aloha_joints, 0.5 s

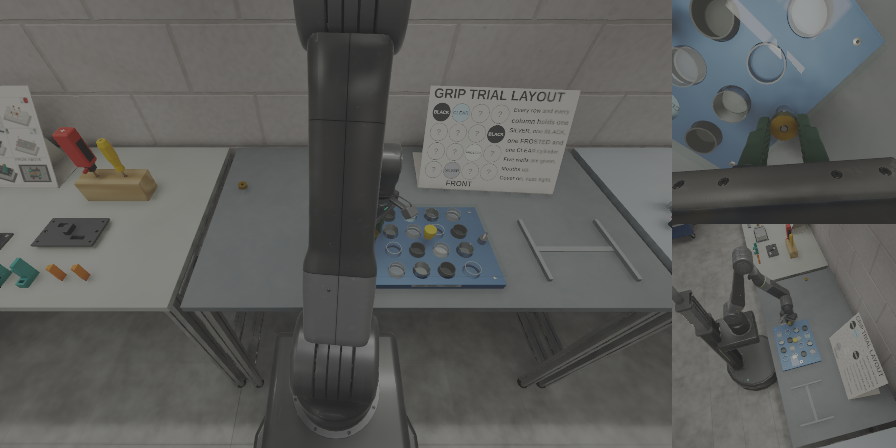R joints 5 32 111 0 36 127, 414 -97 60, 0 0 -100, -74 67 0, 28. Torso joints 451. Base. Head 0 49. Camera -90 -1 670, 66 0 -75, 0 -100 0
[0.089, 0.559, 1.944, 0.000, 0.637, 2.218, 0.26, 0.451, 0.000, 0.000, 0.000, -0.001, 0.851]

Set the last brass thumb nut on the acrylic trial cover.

[0.088, 0.557, 1.942, 0.000, 0.641, 2.226, 0.42, 0.451, 0.000, 0.000, 0.000, -0.003, 0.850]
